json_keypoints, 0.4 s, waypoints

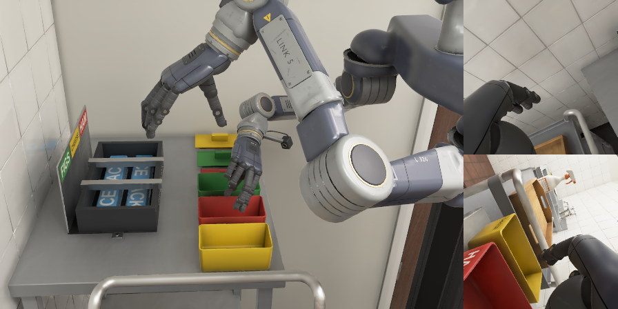R 408 -135 101, 52 28 -81, -5 95 29, 93, tips 15 -8 124, 23 99 126, 7 101 125, -10 40 66, -21 39 59. L 535 49 389, 0 0 -100, -100 0 0, 96, tips 15 12 123, 21 -106 124, 4 -106 125, -13 -107 122, -28 -104 102. Base. Camera 623 802 754, -19 -85 -49, -98 20 2
{"right": {"points": [345.5, -168.4, 198.5, 410.7, -189.1, 84.8, 405.0, -81.3, 118.1], "thumb": [15.0, -7.9, 124.3], "index": [23.2, 98.8, 126.5], "middle": [6.5, 101.4, 125.3], "ring": [-9.9, 40.2, 66.0], "little": [-21.3, 39.0, 59.5]}, "left": {"points": [535.4, 49.1, 509.4, 477.0, 49.3, 389.5, 593.0, 49.3, 389.2], "thumb": [15.1, 12.0, 123.1], "index": [21.1, -105.7, 124.2], "middle": [4.0, -106.2, 125.3], "ring": [-12.5, -106.9, 121.5], "little": [-28.1, -104.4, 102.2]}, "base": [0.0, 0.0, 0.000]}

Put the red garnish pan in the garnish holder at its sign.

{"right": {"points": [343.7, -152.5, 196.9, 397.2, -216.5, 93.9, 411.8, -104.7, 93.7], "index": [23.4, 101.1, 125.6], "ring": [-9.8, 40.2, 66.5], "little": [-20.5, 39.1, 59.5]}, "left": {"points": [535.5, 49.2, 509.3, 477.2, 49.3, 389.4, 593.2, 49.4, 389.1]}}
